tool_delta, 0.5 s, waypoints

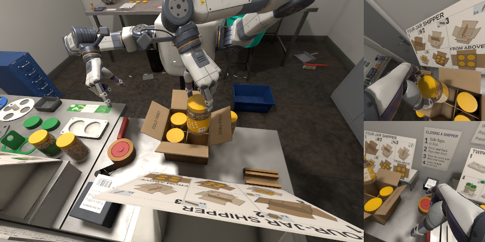R -267 387 467, 49 86 -13, -18 -4 -98, 72, tips 15 -13 123, 16 106 124, 6 44 74, -10 40 67, -21 39 60. L 32 320 340, 1 100 0, -59 0 81, 42, tips 15 -8 124, 15 -84 125, 6 -46 63, -10 -43 56, -22 -42 51. Base. Camera 635, -4 76 64, 100 5 0

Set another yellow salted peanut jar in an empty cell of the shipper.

R500500500500500500501t500501500i500500501m500500500r500500500l500500500 L500501530500500500485t500478498i502522497m500500500r500501501l500500500
